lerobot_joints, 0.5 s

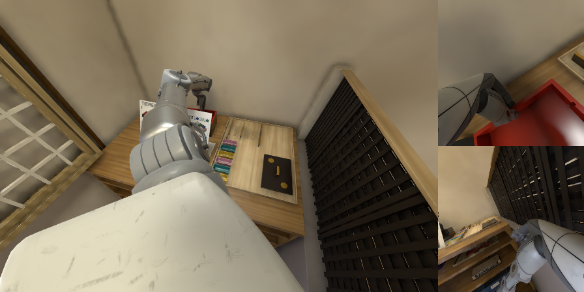R joints -59 5 10 137 91 -68 -28, 138 -165 56, 0 85 -52, 99 8 14, 104, tips 9 -10 133, 25 112 135, 6 113 135, -11 113 131. L joints 21 83 -49 40 106 -51 10, 353 910 92, -21 -27 -94, -58 -74 35, 2, tips 17 -40 135, 21 -58 133, 7 -59 133, -11 -43 71. Torso joints 850. Base. Head 64 48. Camera 85 74 696, 29 60 -75, 90 -43 0
{"right_j1.pos": -59.4, "right_j2.pos": 5.1, "right_j3.pos": 9.6, "right_j4.pos": 137.3, "right_j5.pos": 91.2, "right_j6.pos": -68.1, "right_j7.pos": -27.6, "right_grip.pos": 100, "right_thumb_x.pos": 8.8, "right_thumb_y.pos": -10.0, "right_thumb_z.pos": 133.1, "right_index_x.pos": 24.9, "right_index_y.pos": 112.3, "right_index_z.pos": 134.9, "right_middle_x.pos": 6.5, "right_middle_y.pos": 112.7, "right_middle_z.pos": 135.3, "right_ring_x.pos": -11.4, "right_ring_y.pos": 113.1, "right_ring_z.pos": 131.3, "left_j1.pos": 21.3, "left_j2.pos": 82.6, "left_j3.pos": -48.9, "left_j4.pos": 39.7, "left_j5.pos": 105.7, "left_j6.pos": -50.9, "left_j7.pos": 9.9, "left_grip.pos": 2, "left_thumb_x.pos": 16.8, "left_thumb_y.pos": -40.3, "left_thumb_z.pos": 134.7, "left_index_x.pos": 20.9, "left_index_y.pos": -58.5, "left_index_z.pos": 133.2, "left_middle_x.pos": 6.5, "left_middle_y.pos": -59.4, "left_middle_z.pos": 132.9, "left_ring_x.pos": -10.7, "left_ring_y.pos": -43.3, "left_ring_z.pos": 71.0, "t1.pos": 849.9, "forward.pos": 0.0, "left.pos": 0.0, "turn_left.pos": 0.0, "pan.pos": 64.3, "tilt.pos": 48.4}

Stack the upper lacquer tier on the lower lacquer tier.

{"right_j1.pos": -59.3, "right_j2.pos": 5.2, "right_j3.pos": 9.7, "right_j4.pos": 137.3, "right_j5.pos": 91.3, "right_j6.pos": -68.2, "right_j7.pos": -27.6, "right_grip.pos": 100, "right_thumb_x.pos": 8.8, "right_thumb_y.pos": -9.9, "right_thumb_z.pos": 133.1, "right_index_x.pos": 24.9, "right_index_y.pos": 112.2, "right_index_z.pos": 134.9, "right_middle_x.pos": 6.5, "right_middle_y.pos": 112.7, "right_middle_z.pos": 135.4, "right_ring_x.pos": -11.4, "right_ring_y.pos": 113.0, "right_ring_z.pos": 131.4, "left_j1.pos": 20.3, "left_j2.pos": 85.5, "left_j3.pos": -48.9, "left_j4.pos": 43.9, "left_j5.pos": 105.8, "left_j6.pos": -51.2, "left_j7.pos": 12.2, "left_grip.pos": 0, "left_thumb_x.pos": 22.6, "left_thumb_y.pos": -69.9, "left_thumb_z.pos": 121.8, "left_index_x.pos": 21.6, "left_index_y.pos": -44.4, "left_index_z.pos": 126.6, "left_middle_x.pos": 6.0, "left_middle_y.pos": -51.4, "left_middle_z.pos": 129.0, "left_ring_x.pos": -10.7, "left_ring_y.pos": -43.3, "left_ring_z.pos": 71.0, "t1.pos": 849.8, "forward.pos": 0.2, "left.pos": -0.1, "turn_left.pos": 0.0, "pan.pos": 64.2, "tilt.pos": 48.3}
